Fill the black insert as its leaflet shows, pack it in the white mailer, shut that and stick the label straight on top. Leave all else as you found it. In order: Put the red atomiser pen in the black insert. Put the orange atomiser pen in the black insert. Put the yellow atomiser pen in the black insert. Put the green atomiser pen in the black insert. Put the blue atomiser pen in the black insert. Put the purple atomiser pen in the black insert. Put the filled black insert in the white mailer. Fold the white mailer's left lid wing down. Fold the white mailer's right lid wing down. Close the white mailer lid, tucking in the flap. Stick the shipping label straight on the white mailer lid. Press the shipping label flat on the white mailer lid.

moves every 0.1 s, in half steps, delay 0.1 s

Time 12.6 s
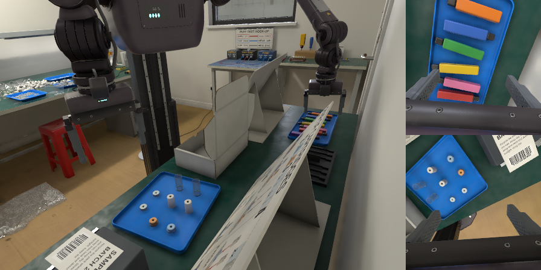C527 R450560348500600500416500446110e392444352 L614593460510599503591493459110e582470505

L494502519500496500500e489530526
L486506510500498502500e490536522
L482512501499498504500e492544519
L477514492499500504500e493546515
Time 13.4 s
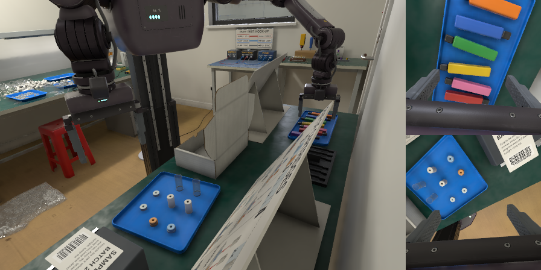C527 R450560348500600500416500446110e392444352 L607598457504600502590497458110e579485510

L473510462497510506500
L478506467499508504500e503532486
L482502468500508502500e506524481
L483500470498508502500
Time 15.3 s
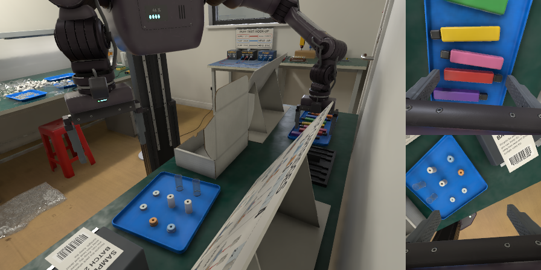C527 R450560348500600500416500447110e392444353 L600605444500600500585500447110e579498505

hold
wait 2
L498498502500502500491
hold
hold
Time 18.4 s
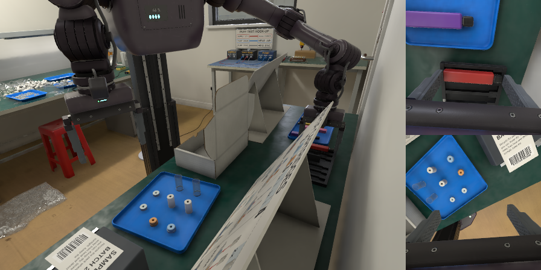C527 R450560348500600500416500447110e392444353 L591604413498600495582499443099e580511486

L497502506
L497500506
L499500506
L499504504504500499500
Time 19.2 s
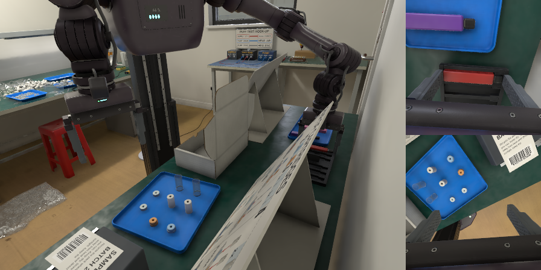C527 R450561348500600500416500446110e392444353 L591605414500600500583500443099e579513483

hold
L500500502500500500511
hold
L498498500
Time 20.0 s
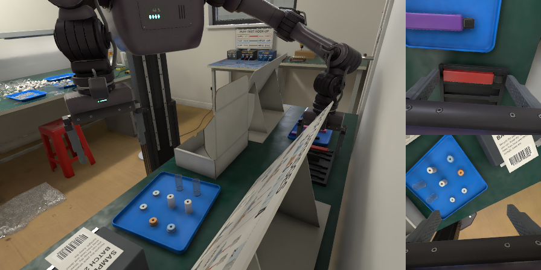C527 R450561348500600500416500447110e392444353 L591605414500600500582500443110e579513483

L501468506
L510458524
L524464555
L537476584
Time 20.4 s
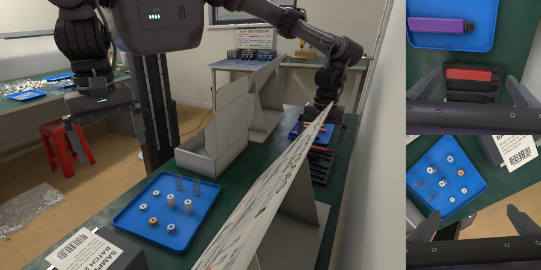C527 R450561348500600500416500446110e392444353 L592599417500600500582500443110e581507489

L546488602
L551496609
L552500612
L551500609500502500500
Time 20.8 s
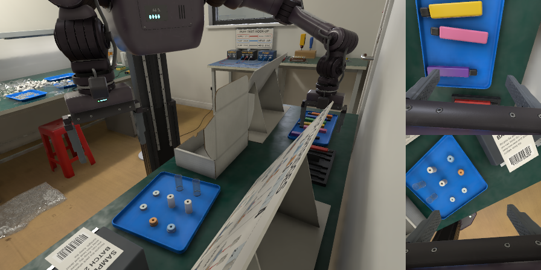C527 R450560349500600500416500447110e392444353 L603597440500600500582500443110e581493504

L551498609
L551496609
L551496609
L547500605
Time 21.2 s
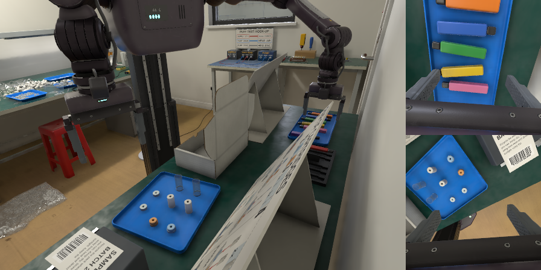C527 R450560348500600500416500447110e392444352 L615597464500600500582500443110e579480511

L542502591
L530508569
L518520544500502500500
L506520522
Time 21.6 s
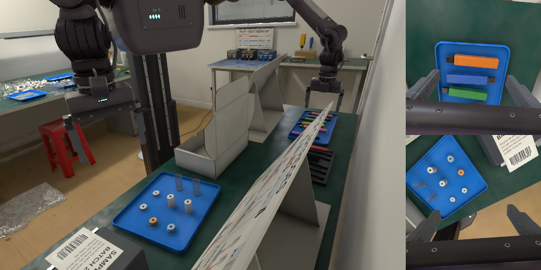C527 R450560348500600500416500446110e392444352 L624599483500600500582500442110e578478512

L500510508
L498500502
hold
hold
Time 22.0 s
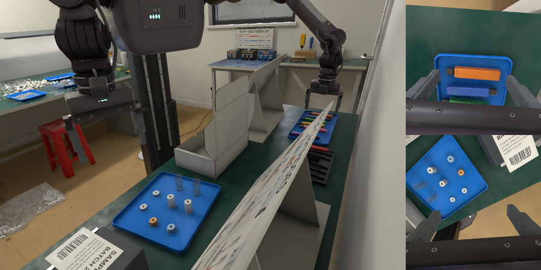C527 R450560348500600500416500447110e392444352 L625601484500600500581500442110e578479512

hold
L498508500
L498518500
L496520499
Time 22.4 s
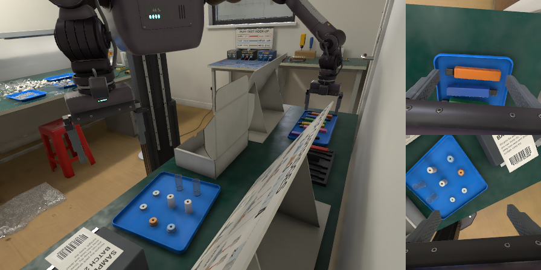C527 R450560348500600500416500447110e392444352 L625603484500600500581500442110e579481511

L496516501
L496510501
hold
hold
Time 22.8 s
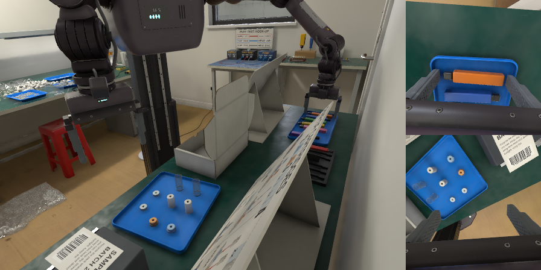C527 R450560348500600500416500446110e392444352 L624606484500600500581500442110e579483511

hold
hold
hold
L498496500
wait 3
L498498500500500500491
hold
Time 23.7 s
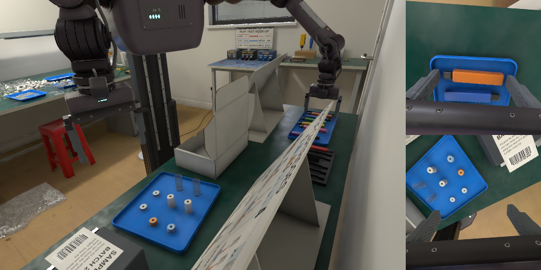C527 R450560348500600500416500447110e392444352 L625606484500600500581500442110e579483511

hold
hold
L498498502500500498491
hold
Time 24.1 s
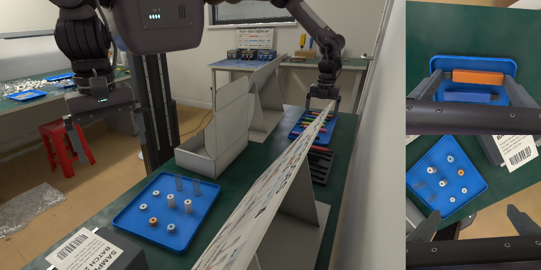C527 R450560348500600500416500446110e392444352 L625606484500600500581500442099e579483511

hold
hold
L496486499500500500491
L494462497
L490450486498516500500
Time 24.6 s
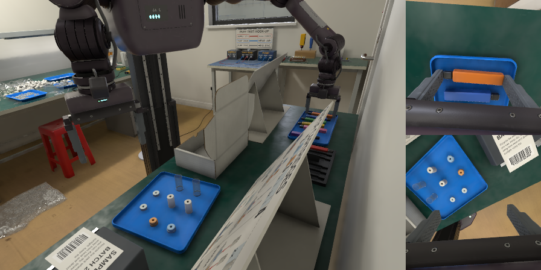C527 R450560348500600500416500447110e392444352 L624604484500600500581500442099e579479512

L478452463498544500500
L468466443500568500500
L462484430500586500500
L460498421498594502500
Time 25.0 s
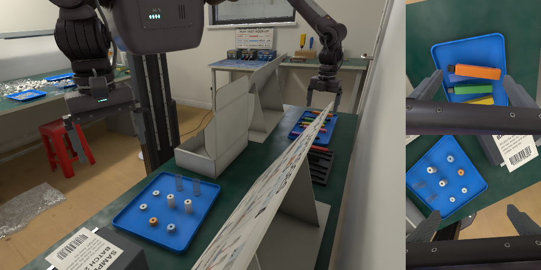C527 R450560348500600500416500447110e392444352 L620595474500600500553499415090e578476512

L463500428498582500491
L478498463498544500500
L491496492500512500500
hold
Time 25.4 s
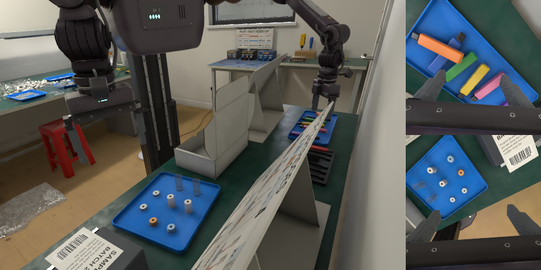C527 R450561348500600500416500446110e392444352 L614595462500600498508498400090e579480511

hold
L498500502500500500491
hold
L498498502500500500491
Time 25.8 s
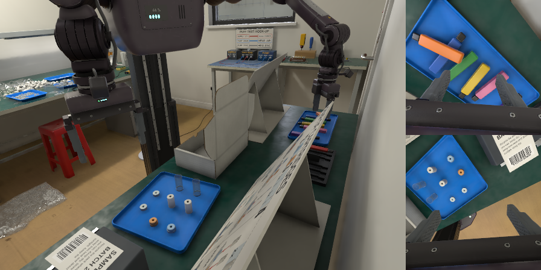C527 R450560348500600500416500447110e392444352 L614596462500600499507499400074e579480511

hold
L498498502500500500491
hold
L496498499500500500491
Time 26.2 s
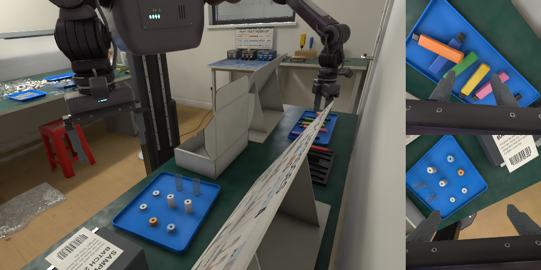C527 R450560348500600500416500446110e392444352 L614596462499600499507499400056e579480511

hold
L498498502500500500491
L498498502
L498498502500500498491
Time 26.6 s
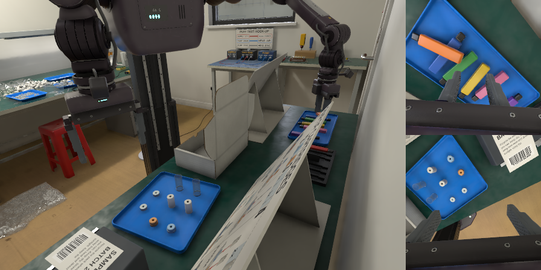C527 R450560348500600500416500447110e392444352 L614596462499600499507499400038e579480511

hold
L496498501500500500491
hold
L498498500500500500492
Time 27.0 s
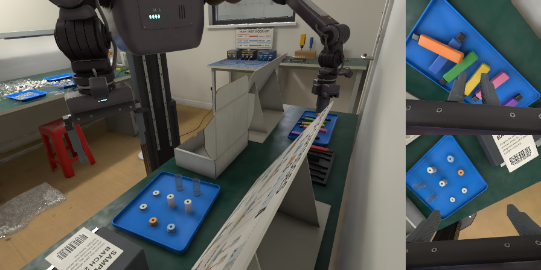C527 R450560348500600500416500446110e392444352 L614596462500600499507499400020e579480511

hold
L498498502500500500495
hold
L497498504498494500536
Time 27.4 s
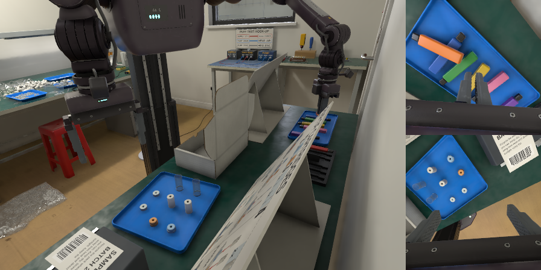C527 R450560348500600500416500447110e392444352 L614596462499600499507499400004e579481511

L502498513497476504500
L508500524496456509500
L514504535495438513500
L516506544495424515500
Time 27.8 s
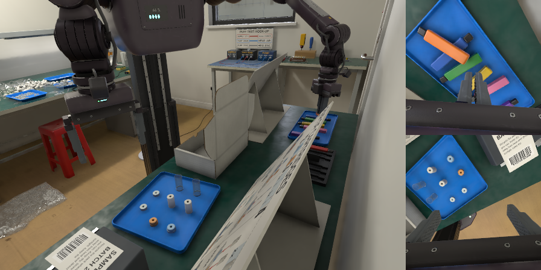C527 R450560348500600500416500447110e392444352 L615596466495600496531498405011e579479511

L518504544493418517500
L518504544493418517500
L517504540495420517500
L516506536495426515500
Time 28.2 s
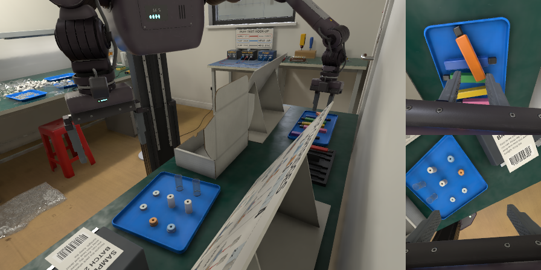C527 R450560348500600500416500446110e392444352 L620598475487598486581502442040e579478512

L509510526496446509500
L506514513497466506500
L500522502
L494524497500496500500
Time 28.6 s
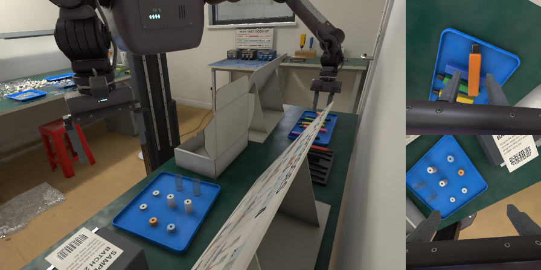C527 R450560348500600500416500447110e392444352 L623601480487597478596507474040e579480512

L494514497
hold
hold
L496496501500500500491
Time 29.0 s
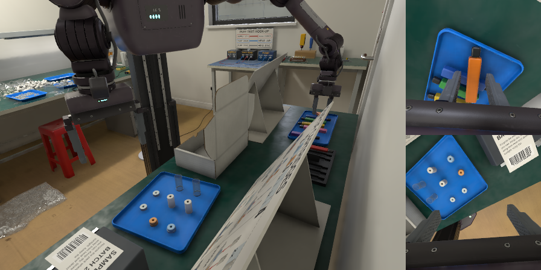C527 R450560348500600500416500447110e392444352 L622604479487597478597508475040e579482511

hold
L498498502
hold
hold
L496498499500502500491
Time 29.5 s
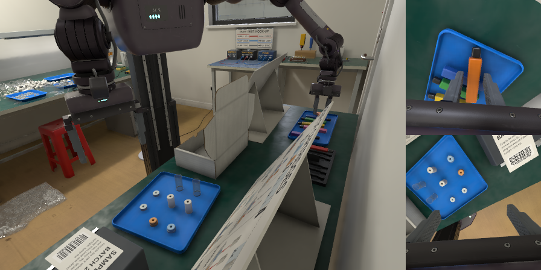C527 R450560348500600500416500447110e392444352 L622604479487597478597508475031e579482511

hold
L498498502500500500492
hold
L498496502500500498492
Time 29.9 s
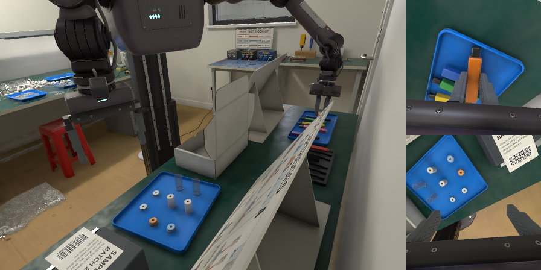C527 R450560348500600500416500447110e392444352 L622604479486597478596508474019e579482511

hold
L498498502500500500492
hold
L495494495507502495500
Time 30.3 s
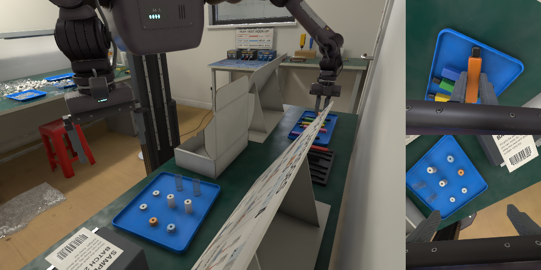C527 R450560348500600500416500447110e392444352 L622604479487597478596508474019e579482511

L492486486516504489500
L488484475521508484500
L484490466526510482500
L486498469521508486500
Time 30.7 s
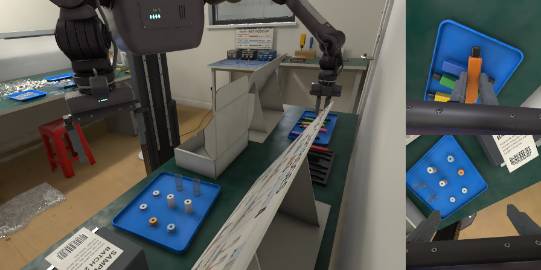C527 R450560348500600500416500446110e392444352 L620602474497600494595502470019e579480511

L490506478512504490500
L494508489
hold
hold
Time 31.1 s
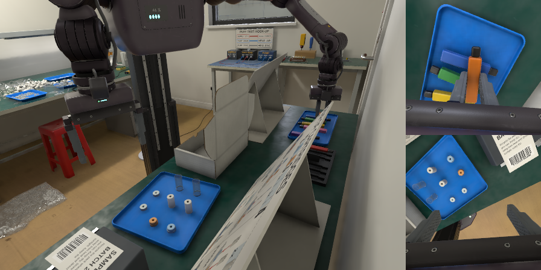C527 R450560348500600500416500446110e392444352 L619603471501600500595499468019e579483511

L496498501
hold
hold
L498498500500500500540
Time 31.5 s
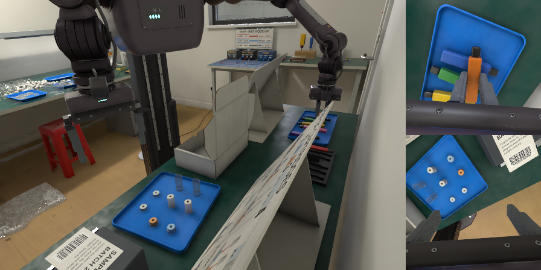C527 R450560348500600500416500446110e392444352 L619603471501600499595499468019e579483511

L498498500500500500540
L496498501500500500540
L496498501500500500540
L498498502500500500540
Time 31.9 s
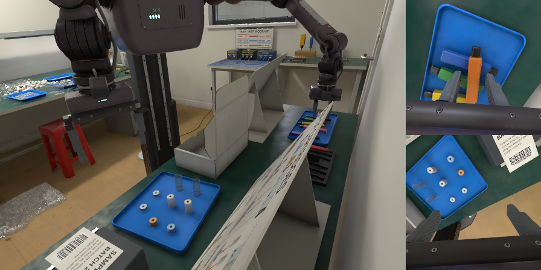C527 R450560348500600500416500447110e392444352 L619603471501600500595499468054e579483510

L498498500500500500540
L498496500500500500540
L498496502500500498534
L498498502
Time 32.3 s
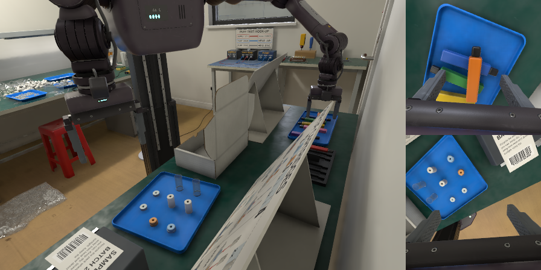C527 R450560348500600500416500447110e392444352 L619603471501600500595499468104e579483511

hold
L498496502500502500500
L498486502500510500500
L498478502500522500500
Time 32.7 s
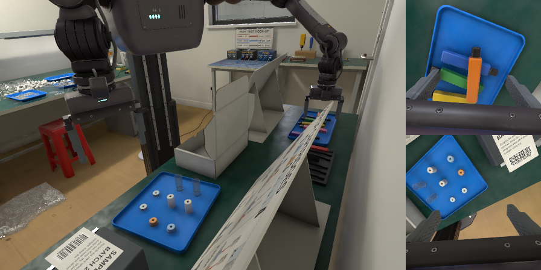C527 R450560348500600500416500446110e392444352 L619602471501600500594499465110e579482511

L498482502500548500500
L498490502500572500500
L498496502500582500500
L498496502500584500500
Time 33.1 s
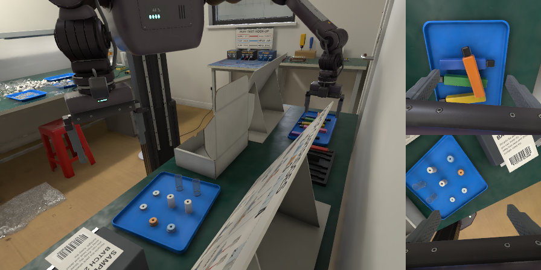C527 R450560348500600500416500447110e392444352 L619600471501600500566499425110e579480511

L498496502500584500500
L498496502502584500500
L498496502502584500500
L498496500500582500500
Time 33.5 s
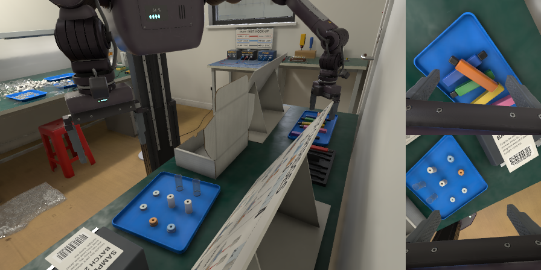C527 R450560348500600500416500446110e392444352 L619600471500600500507500400110e579481511

L498496502498568500500
L498496502500552500500
L496496501500528500500
hold
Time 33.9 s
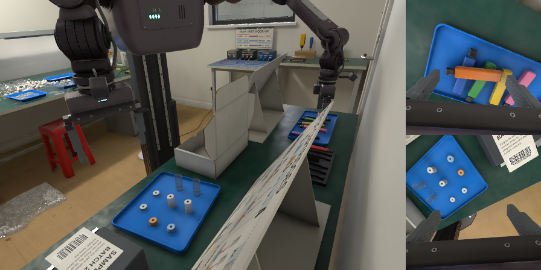C527 R450560348500600500416500447110e392444352 L619599471500600500468500405110e579480511

L498498502
hold
L498502500
L498514500
L498524500500498498500
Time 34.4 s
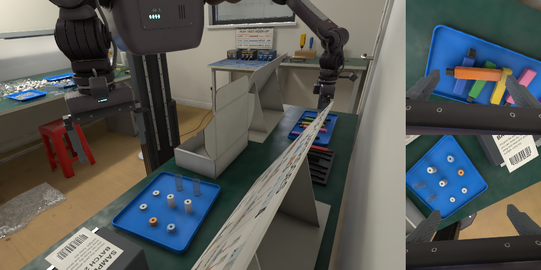C527 R450560348500600500416500447110e392444352 L619600471500600500468500405110e579482511

L498516502
hold
hold
hold
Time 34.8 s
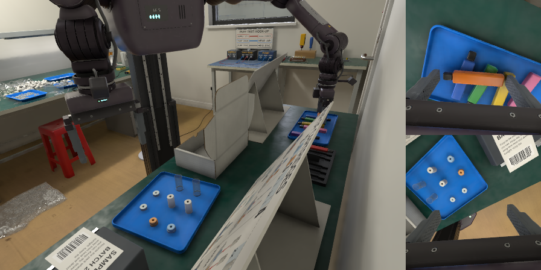C527 R450560348500600500416500446110e392444352 L619603471500600500469500405110e579483511

L496498499500500500491
hold
hold
hold
L498498502
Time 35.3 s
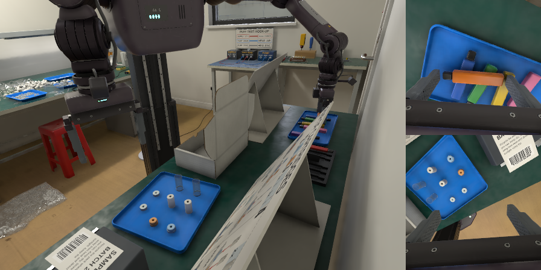C527 R450560348500600500416500447110e392444352 L619603471500600500469500405109e579483510

L498498502500500500491
hold
hold
L496492499
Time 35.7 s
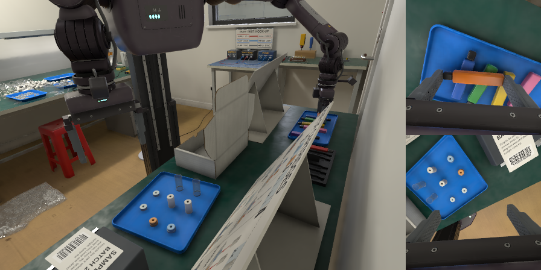C527 R450560348500600500416500447110e392444352 L619603471500600500469500405099e579484510

L495476495500500500491
L489462484500508500500
L476464457498536500500
L458476429498566500500
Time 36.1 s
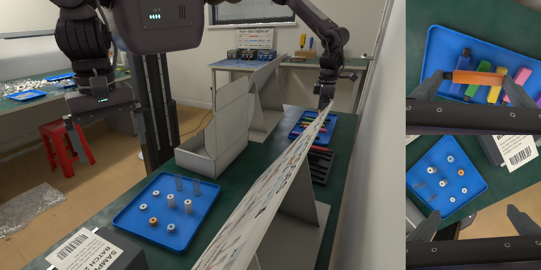C527 R450560348500600500416500446110e392444352 L617597466500600499457500410099e579480511

L448488407498582500500
L445496394498588500500
L443498392496590499500
L441498391496590499500
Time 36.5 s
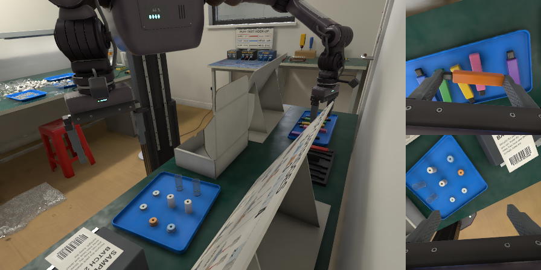C527 R450560348500600500415500447110e392444352 L605596444500600498410499456099e580491506

L441498391496590499500
L443498394496588497500e507560430
L446498398496584497500
L450500407496580497500
